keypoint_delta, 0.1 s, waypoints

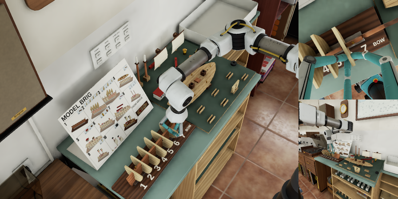R 38 1183 812, -8 99 14, 99 9 -5, 3, tips 0 -7 198, 11 6 200, -5 1 198. Base. Camera 2112, -4 76 64, 100 6 0

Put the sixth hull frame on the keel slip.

R499508500496499500505500499t500510497i482487492m516497494 B500501500
